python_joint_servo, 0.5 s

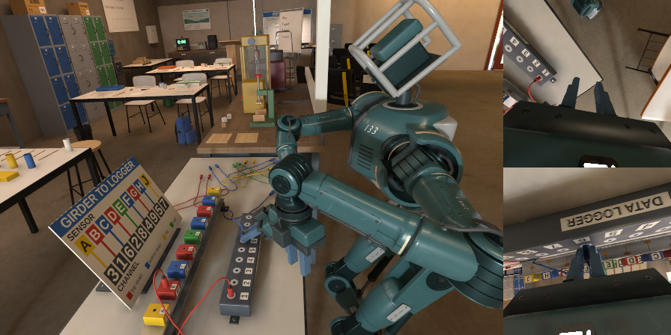R joints 88 -11 -117 89 37 -82 118, 485 114 62, 79 -1 -61, 1 100 0, 12. L joints 133 89 -116 116 -77 107 -111, 323 406 225, -7 -6 -100, -64 77 0, 29. Torso joints 369. Base. Camera 334 893 672, 13 -90 -42, -99 -12 -6
right.servo_j([1.544, -0.197, -2.048, 1.548, 0.654, -1.426, 2.055])
right.gripper.move(0.012)
left.servo_j([2.322, 1.552, -2.029, 2.032, -1.336, 1.859, -1.930])
left.gripper.move(0.029)
torso.move(0.369)
base.move(0.000, 0.000, 0.000)

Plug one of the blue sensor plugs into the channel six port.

right.servo_j([1.544, -0.194, -2.044, 1.548, 0.659, -1.424, 2.049])
right.gripper.move(0.029)
left.servo_j([2.321, 1.551, -2.030, 2.032, -1.336, 1.858, -1.930])
